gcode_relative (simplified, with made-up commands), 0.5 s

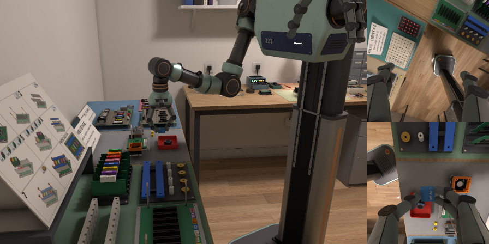R 497 -231 119, 1 0 -100, 94 -33 1, 24, tips 0 -21 145, 12 20 146, -12 20 146. L 410 364 495, 0 0 -100, 0 -100 0, 126, tips 0 75 145, 12 -74 147, -12 -74 147. Base. Camera 948 782 526, -45 -83 -33, -88 48 0

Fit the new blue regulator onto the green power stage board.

T1 G91 G1 X38.2 Y-105.4 Z10.8 A0.1 B0.3 C-1.8 S8.6
T2 G91 G1 X0.4 Y-1.1 Z0.2
